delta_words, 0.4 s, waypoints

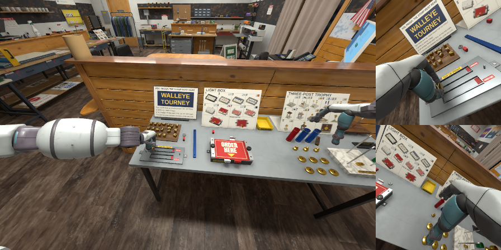R 625 397 413, 0 100 0, 12 0 99, 119, tips 21 -14 152, 30 130 154, 6 130 155. L -215 615 476, 0 100 1, -9 1 -100, 8, tips 21 -39 153, 23 -78 155, 9 -56 79. Base. Head 7 42. Camera 689, 0 67 74, 100 0 0

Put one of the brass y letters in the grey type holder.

R down 1 tipaway 0t500500500i500500500m500500500 L left 9 down 21 near 17 tipnear 1 close 8t501486496i502513496m500499500 B500500500 E498500
